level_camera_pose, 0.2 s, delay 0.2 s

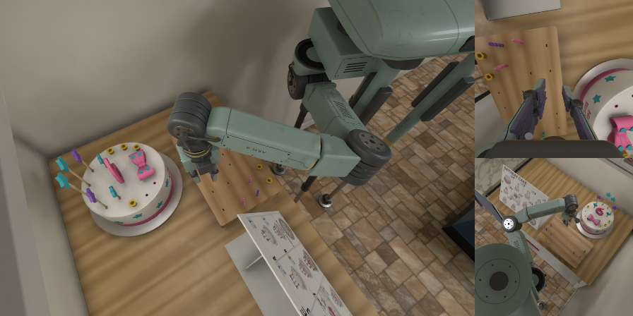R -83 595 265, 0 100 -1, -92 -1 -40, 30. Base. Camera 1591, 1 88 47, 100 -1 0
R479649316500600499408499460030 B500500500

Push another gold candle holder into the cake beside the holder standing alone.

R493651322500600500401500489033
